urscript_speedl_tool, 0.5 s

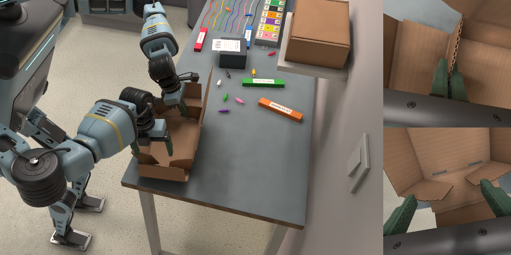R -114 867 666, 14 99 -2, 98 -14 -15, 96. L -20 924 885, 35 94 -5, -15 0 -99, 2. Base. Camera 1760, 0 75 66, 100 0 0

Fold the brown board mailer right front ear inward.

speedl(in_tool([0.005, 0.051, 0.032, 0.18, -0.01, 0.07]), a=5) # right
rq_move(32) # right
speedl(in_tool([0.000, 0.000, 0.000, 0.00, 0.00, 0.00]), a=5) # left
rq_move(255) # left
set_base([0.000, 0.000, 0.000])
